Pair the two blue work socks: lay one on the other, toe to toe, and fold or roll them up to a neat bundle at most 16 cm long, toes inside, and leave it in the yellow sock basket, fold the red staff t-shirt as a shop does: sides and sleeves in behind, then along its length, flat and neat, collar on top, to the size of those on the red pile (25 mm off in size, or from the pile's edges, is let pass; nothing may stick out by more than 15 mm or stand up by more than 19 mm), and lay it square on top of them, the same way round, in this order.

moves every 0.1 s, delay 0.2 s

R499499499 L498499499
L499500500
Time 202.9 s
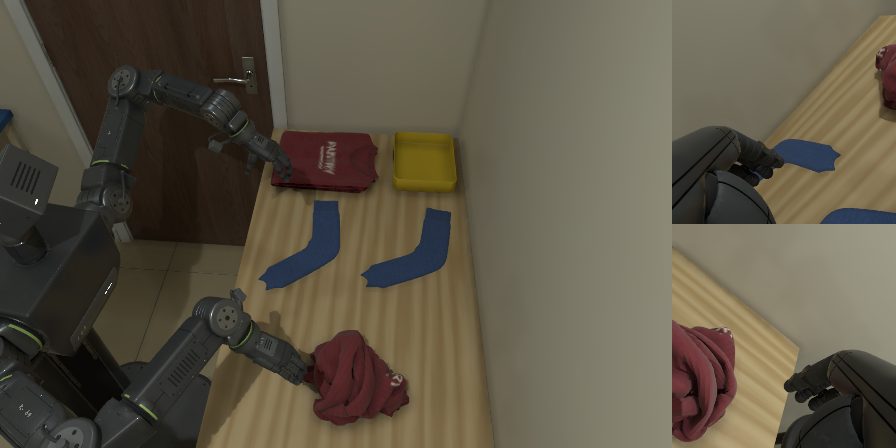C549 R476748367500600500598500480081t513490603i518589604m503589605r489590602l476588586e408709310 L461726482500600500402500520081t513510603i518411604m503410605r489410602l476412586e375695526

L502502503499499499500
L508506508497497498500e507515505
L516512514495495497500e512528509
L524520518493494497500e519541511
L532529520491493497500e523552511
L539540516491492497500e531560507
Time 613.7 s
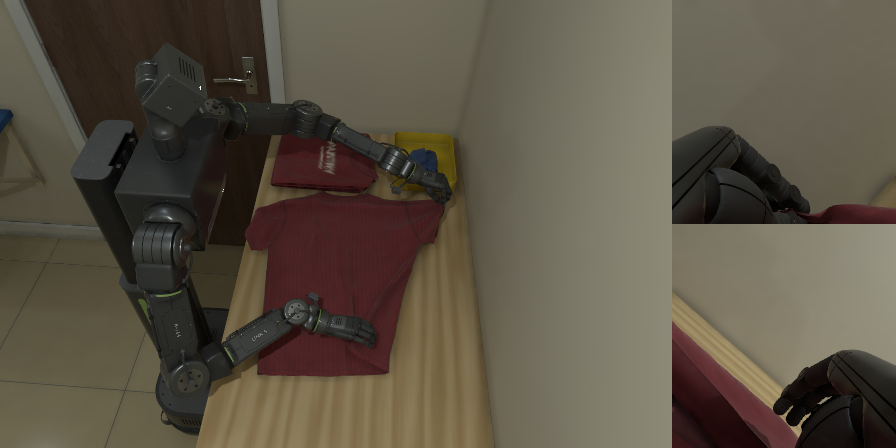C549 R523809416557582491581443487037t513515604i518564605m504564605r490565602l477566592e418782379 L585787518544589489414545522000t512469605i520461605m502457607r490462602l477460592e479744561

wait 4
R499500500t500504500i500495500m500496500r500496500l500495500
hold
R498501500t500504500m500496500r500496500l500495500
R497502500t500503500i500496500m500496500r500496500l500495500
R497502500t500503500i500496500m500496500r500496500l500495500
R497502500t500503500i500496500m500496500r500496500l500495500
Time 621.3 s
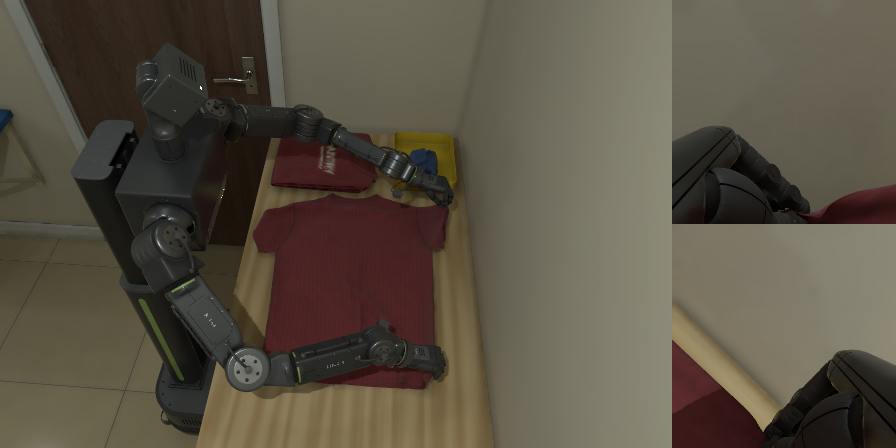C549 R565801393535594500594465503000t512531605i516542605m504541606r490538602l476540592e456759371 L584784515546588489414547521000t512469605i520461605m502457607r490462602l477460592e478746561

R487491500 L474481501500501499500
R487492500500500497500 L472484501499500499500
R486493500 L471486502499500499500
R485494501501501497500 L469487502499500499500
R485494501 L467488502e483496520
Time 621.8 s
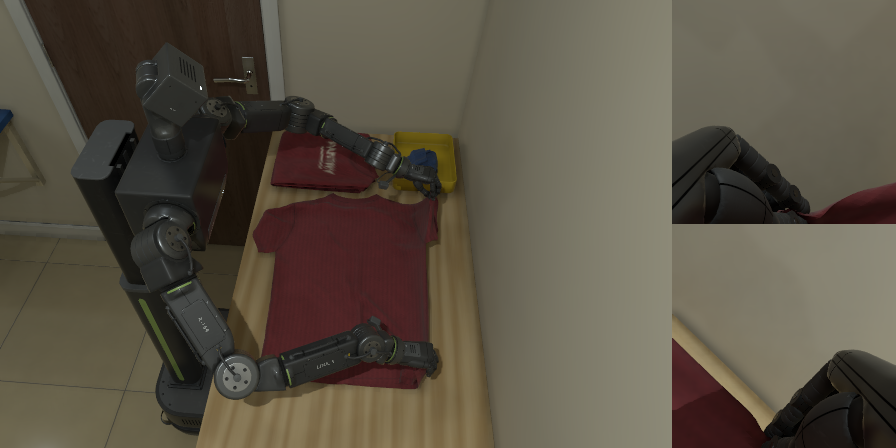C549 R560797393539592500592461502000t512531605i516542605m504541606r490538602l476540592e450761367 L573776515548587488415549521000t512469605i520461605m502457607r490462602l477460592e471746570

R484496501500501497500e487501493 L465490501500501499500e482495520
R483496500e487501492 L464492501500501499500e481496519
R483497501500500497500e486502493 L464493501499500499500e480497517
R483497500500501497500 L464496501499500499500e480498516
R483499501500501497500 L464498501e480498515
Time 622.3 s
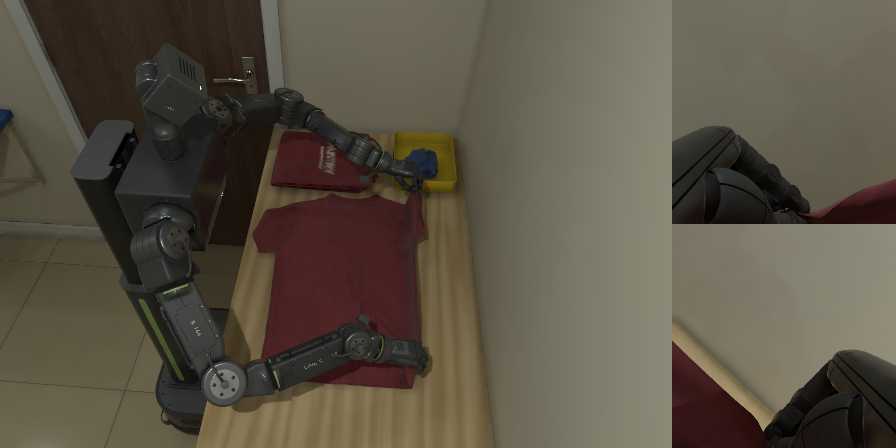C549 R553795394543590500590457500000t512531605i516542605m504541606r490538602l476540592e444762364 L557772516550586488417551521000t512469605i520461605m502457607r490462602l477460592e463744578

R483500501 L464502501500500499500e480498514
R483502501500500497500 L464504501500500499500
R484502500500500497500 L464507501
R484504500500501497500 L464509501499501499500
R484504501500501497500 L465510502
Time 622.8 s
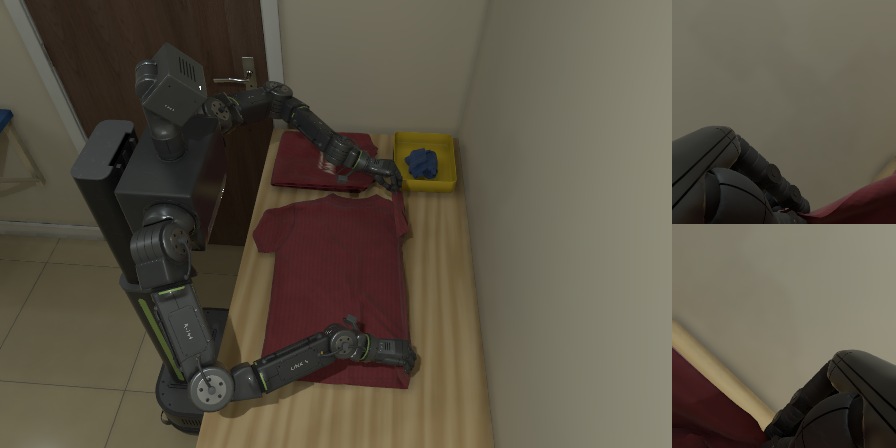C549 R547795394546589500589454500000t512531605i516542605m504541606r490538602l476540592e437764362 L544772516551585488417553520000t512469605i520461605m502457607r490462602l477460592e454743585

R484505501 L467511501499501499500
R485505501500501498500 L469512501500500499500
R486506500500501498500 L471513501500500499500
R487507500500501497500 L473514501500500499500
R488507500 L474515501
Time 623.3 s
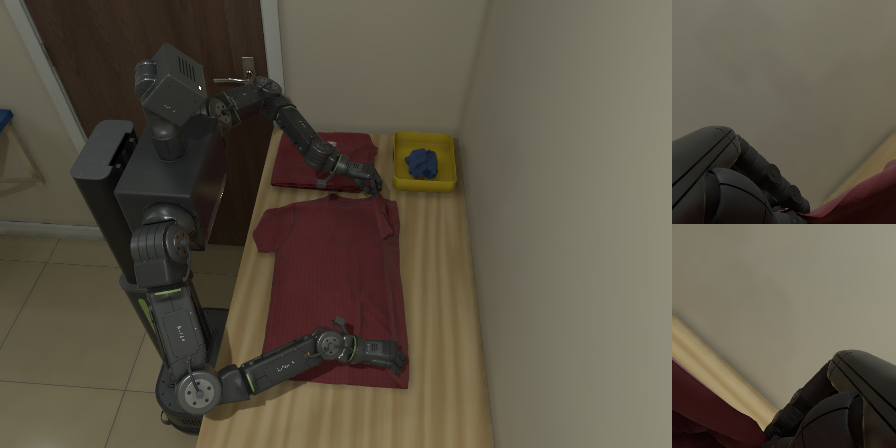C549 R540798394549587499587451498000t512531605i516542605m504541606r490538602l476540592e431766362 L529778517553584487419554521000t512469605i520461605m502457607r490462602l477460592e445743589

R488508501500500498500 L475517501500500499500
R489509501500500498500 L477518501
R489509501500500498500 L478519501499500499500
R490509500500501497500 L480520501
R491509500 L481521500500500499500
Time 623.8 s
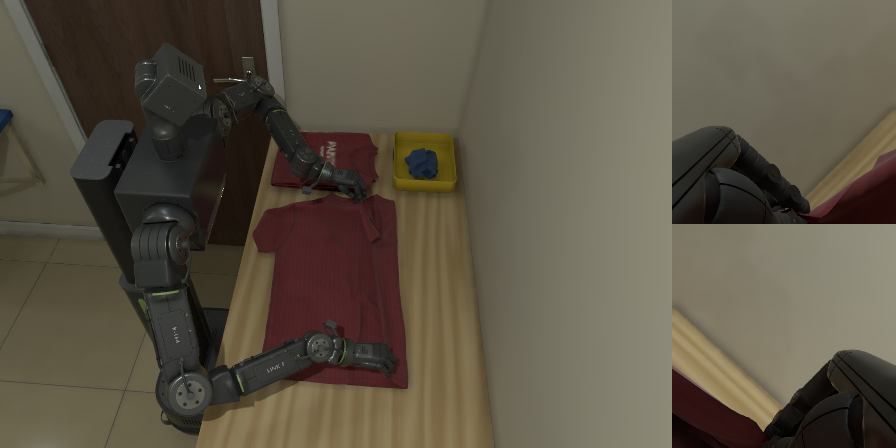C549 R536801394552586499586448498000t512531605i516542605m504541606r490538602l476540592e425769363 L521785517554583487419555520000t512469605i520461605m502457607r490462602l477460592e439744590

R492509500499501498500 L483522500500500499500e494506499
R493509500499501498500 L485523500
R493510500500501497500 L486525501500500499500
R493510501 L487526501
R493510501500500498500 L487526501500500499500
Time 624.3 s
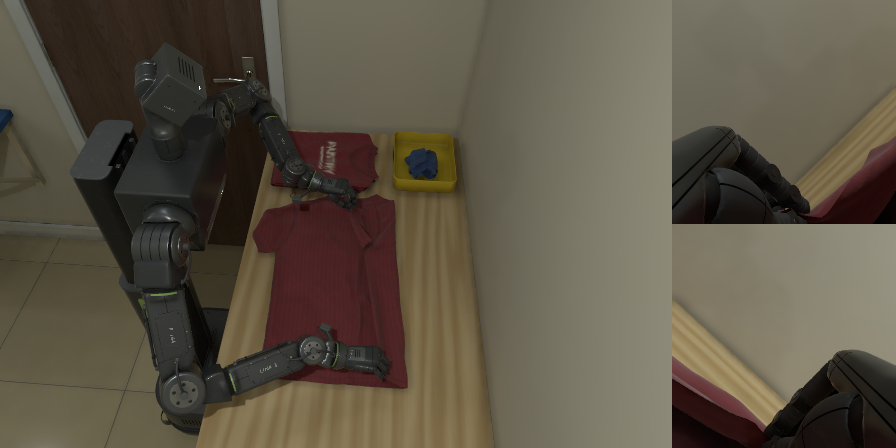C549 R533805394555584498584445497000t512531605i516542605m504541606r490538602l476540592e421773366 L514794517555582486420557520000t512469605i520461605m502457607r490462602l477460592e436747590

R494509500500500498500 L488525500
R495508500500501498500 L490522500500500499500
R496507500500501498500 L491519500
L494512500
hold
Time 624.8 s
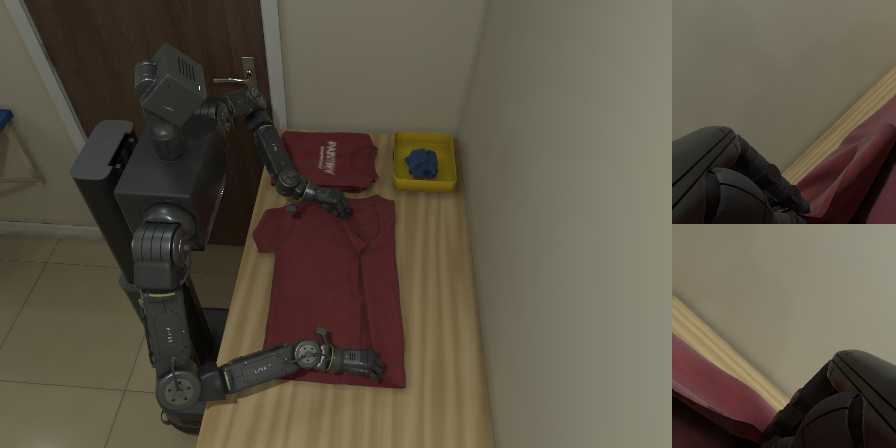C549 R531809394557582498582443496000t512531605i516542605m504541606r490538602l476540592e417776370 L510804517556582486421558520000t512469605i520461605m502457607r490462602l477460592e432752588

hold
hold
hold
R498499500 L496501500499500499500
R497499500 L493503499
R496499500 L489506498
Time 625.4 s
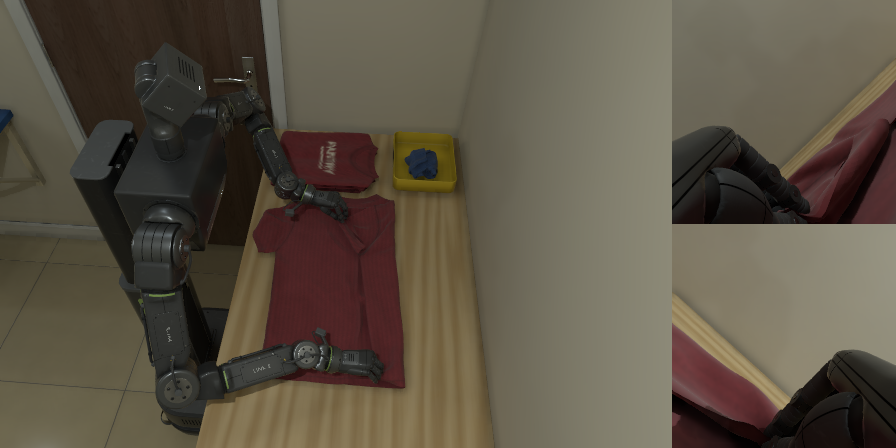C549 R531810394557582497582443496000t512531605i516542605m504541606r490538602l476540592e417777371 L508806517557581486421558520000t512469605i520461605m502457607r490462602l477460592e432753588

R495500500e498498497 L488506497500500498500
R495500500 L488506497
R495500500 L489506498
L492504499500500499500
hold
